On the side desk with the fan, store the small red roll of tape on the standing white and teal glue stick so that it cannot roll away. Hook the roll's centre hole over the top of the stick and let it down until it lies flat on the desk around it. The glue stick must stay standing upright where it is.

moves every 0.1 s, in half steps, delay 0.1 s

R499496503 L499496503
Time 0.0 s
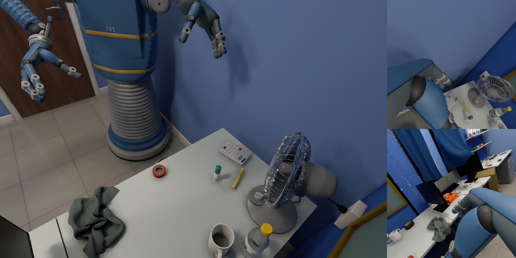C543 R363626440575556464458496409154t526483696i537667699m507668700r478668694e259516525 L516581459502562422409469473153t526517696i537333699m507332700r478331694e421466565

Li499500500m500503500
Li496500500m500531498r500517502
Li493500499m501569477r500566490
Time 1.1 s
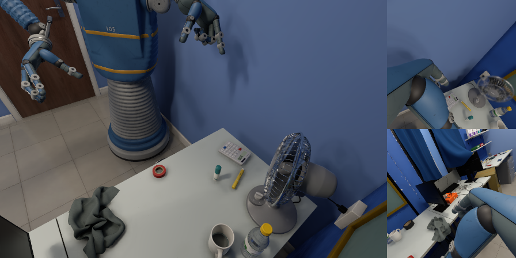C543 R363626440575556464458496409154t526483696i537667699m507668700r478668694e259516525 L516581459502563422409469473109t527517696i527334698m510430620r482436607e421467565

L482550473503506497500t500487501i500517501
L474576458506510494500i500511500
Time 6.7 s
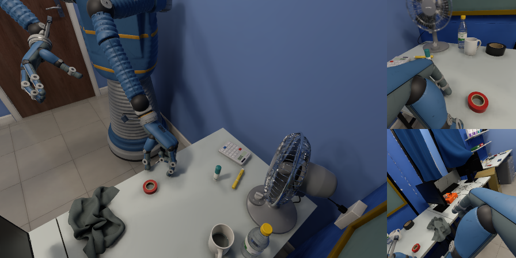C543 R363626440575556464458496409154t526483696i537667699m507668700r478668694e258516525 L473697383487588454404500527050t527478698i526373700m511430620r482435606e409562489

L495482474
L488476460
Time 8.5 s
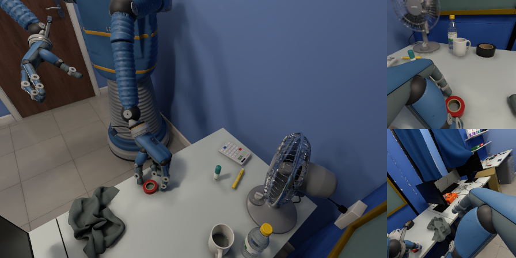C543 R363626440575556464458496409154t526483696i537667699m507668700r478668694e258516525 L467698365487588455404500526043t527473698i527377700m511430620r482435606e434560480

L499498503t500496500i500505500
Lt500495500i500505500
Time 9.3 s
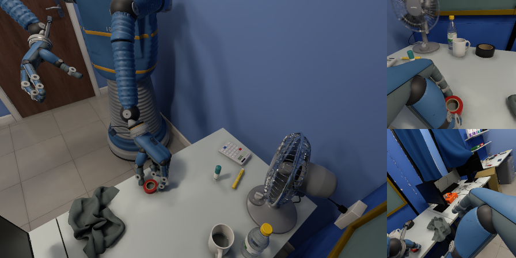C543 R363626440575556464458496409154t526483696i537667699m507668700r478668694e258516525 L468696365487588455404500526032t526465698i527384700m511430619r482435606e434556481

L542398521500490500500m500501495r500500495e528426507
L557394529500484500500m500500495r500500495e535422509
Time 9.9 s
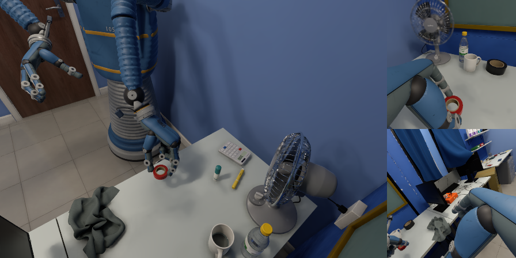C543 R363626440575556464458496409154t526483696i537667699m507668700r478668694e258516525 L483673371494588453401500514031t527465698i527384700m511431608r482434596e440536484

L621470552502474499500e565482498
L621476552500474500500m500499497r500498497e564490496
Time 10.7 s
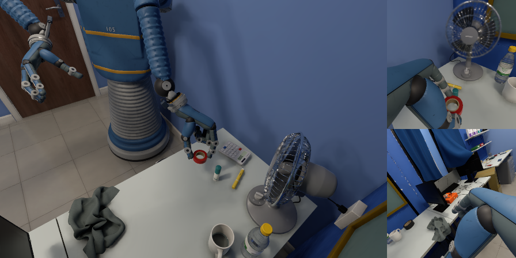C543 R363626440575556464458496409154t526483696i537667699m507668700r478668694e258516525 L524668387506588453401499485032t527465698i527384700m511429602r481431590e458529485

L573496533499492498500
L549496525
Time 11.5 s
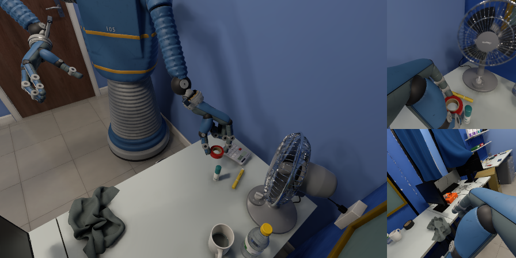C543 R363626440574556464458496409154t526483696i537667699m507668700r478668694e258516525 L537667393509588454402500481032t527465698i527384700m511429602r481431590e463529485

hold
L495496504
L493496505
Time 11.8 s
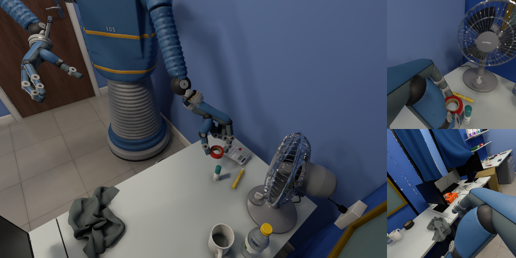C543 R363626440574556464458496409154t526483696i537667699m507668700r478668694e258516525 L537667393509588454402500481032t527465698i527384700m511429602r481431590e463529485

hold
hold
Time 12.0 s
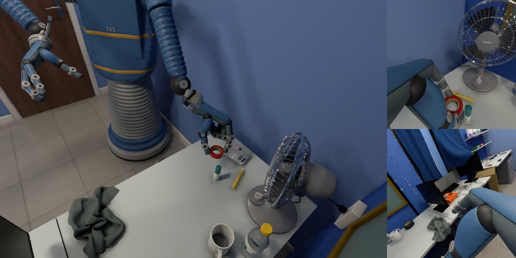C543 R363626440574556464458496409154t526483696i537667699m507668700r478668694e258516525 L537668393509588454402500481032t527465698i527384700m511429602r481431590e463529485

hold
L502496489
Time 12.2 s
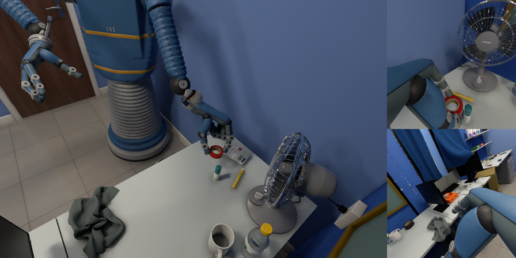C543 R363626440574556464458496409154t526483696i537667699m507668700r478668694e258516525 L537667393509588454402500481032t527465698i527384700m511429602r481431590e463529485

L505498473
L509500454
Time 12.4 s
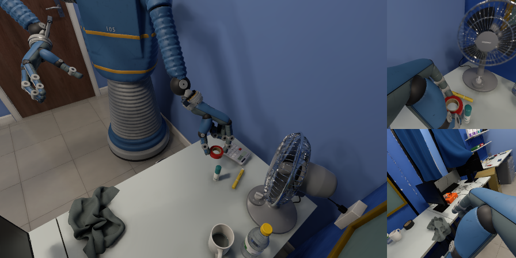C543 R363626440574556464458496409154t526483696i537667699m507668700r478668694e258516525 L537667391509588454402500481032t527465698i527384700m511429602r481431590e464530485

L510502443e543554485
L511504443
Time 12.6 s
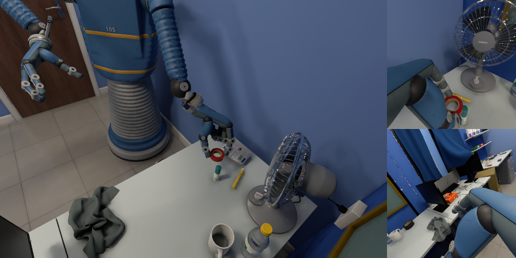C543 R363626440574556463458496409154t526483696i537667699m507668700r478668694e258516525 L538668386509589454402500480032t527465698i527384700m511429602r481431590e468533484

L510508452
L506516470
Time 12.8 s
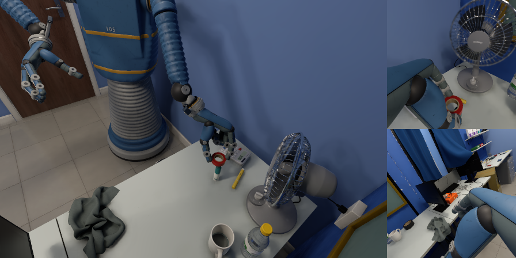C543 R363626440574556464458496409154t526483696i537667699m507668700r478668694e258516525 L539669382509589455402500480032t527465698i527384700m511429602r481431590e469535484

L503522486
L499528496
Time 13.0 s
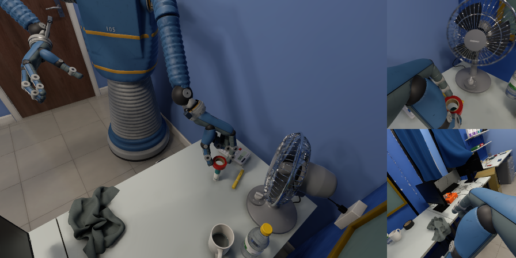C543 R363626440574556464458496409154t526483696i537667699m507668700r478668694e258516525 L540671380509589455402500480032t527465698i527384700m511429602r481431590e472539482

L496530501
L497534503
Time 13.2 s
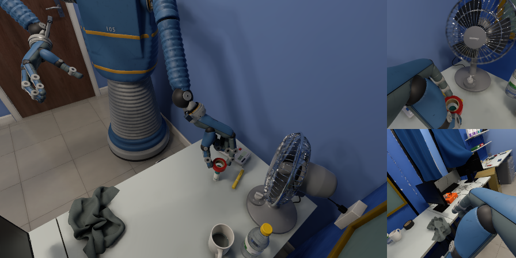C543 R363626440574556464458496409154t526483696i537667699m507668700r478668694e258516525 L540674379509588454402500481032t527465698i527384700m511429602r481431590e472542482

L497538503
L497548503
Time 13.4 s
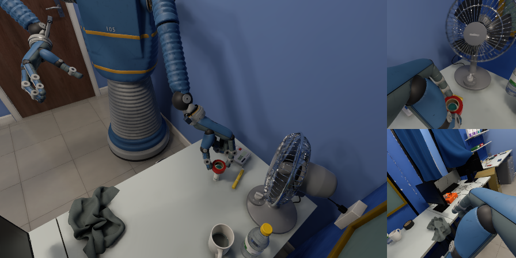C543 R363626440574556464458496409154t526483696i537667699m507668700r478668694e258516525 L540677379509588454402500481032t527465698i527384700m511429602r481431590e472545481

L497558503
L498566505
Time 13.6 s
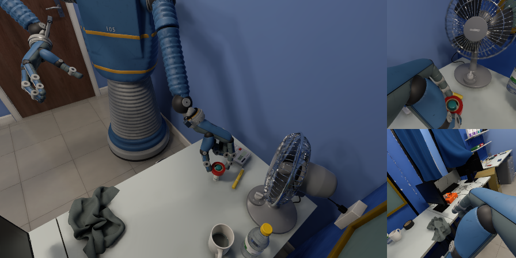C543 R363626440574556464458496409154t526483696i537667699m507668700r478668694e258516525 L540681379509588454402500481032t527465698i527384700m511429602r481431590e472546481

L499570504e500584489
L498564505e500582489
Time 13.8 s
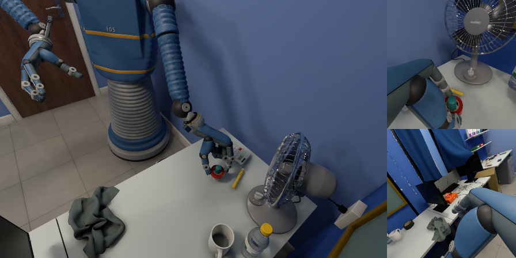C543 R363626440574556464458496409154t526483696i537667699m507668700r478668694e258516525 L540689379509588454402500481032t527465698i527384700m511429602r481431590e472554479

L497556503e501578491
L498540505e502562495
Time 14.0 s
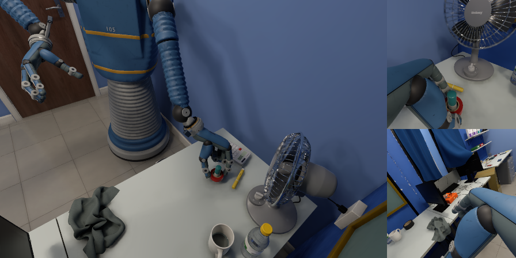C543 R363626440574556464458496409154t526483696i537667699m507668700r478668694e258516525 L540694379509588454402500481032t527465698i527384700m511429602r481431590e472559479

L498526505
L498512505
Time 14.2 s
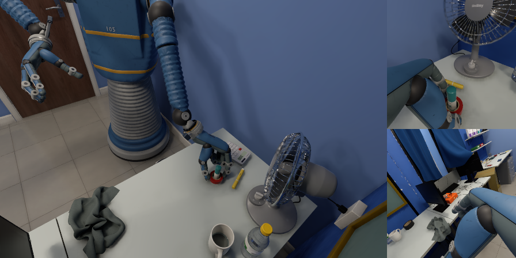C543 R363626440574556464458496409154t526483696i537667699m507668700r478668694e258516525 L540698379509588454402500481032t527465698i527384700m511429602r481431590e471562478

hold
hold
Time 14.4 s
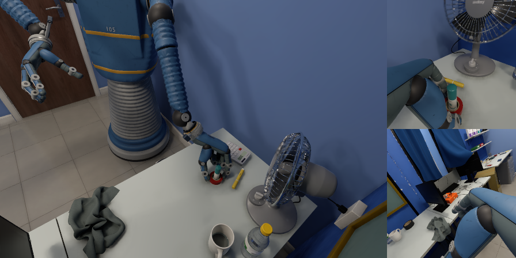C543 R363626440574556464458496409154t526483696i537667699m507668700r478668694e258516525 L540698379509588454402500481032t527465698i527384700m511429602r481431590e471563478

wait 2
L499496503t501492499i501507499
Lt500497500i500502500
Lt500501500i500499500
Lt500502500i500498500
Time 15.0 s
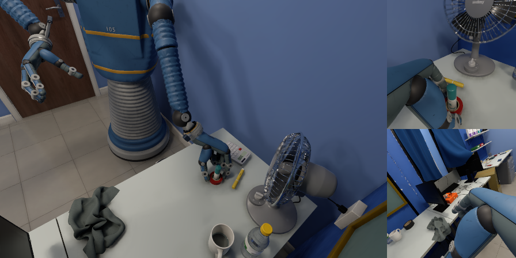C543 R363626440574556464458496409154t526483696i537667699m507668700r478668694e258516525 L540698379509588454402500481034t527466698i526382700m511429602r481431590e471563478

Lt500504500i500497500
Lt500504500i500496500
Lt500514500i500489500m500501508r500503507
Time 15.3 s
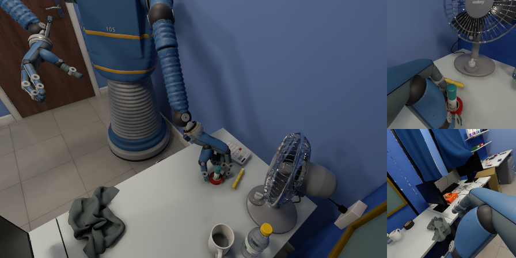C543 R363626440574556464458496409154t526483696i537667699m507668700r478668694e258516525 L540698379509588454402500481036t527467698i526381700m511429602r481431590e471563478

Lt500515499i500492500m500502511r500505510
Lt500513499i500495500m500502512r500503512
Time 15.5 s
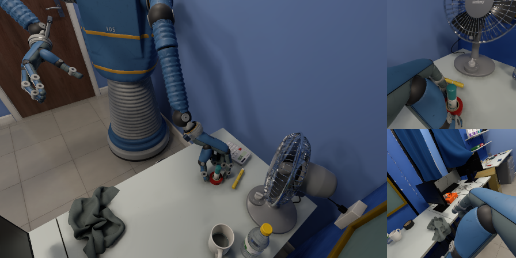C543 R363626440574556464458496409154t526483696i537667699m507668700r478668694e258516525 L540698379509588454402500481043t527472698i526376700m511429604r482432592e471563478

Lt500503500m500500509r500501509
Lt500497500m500499506
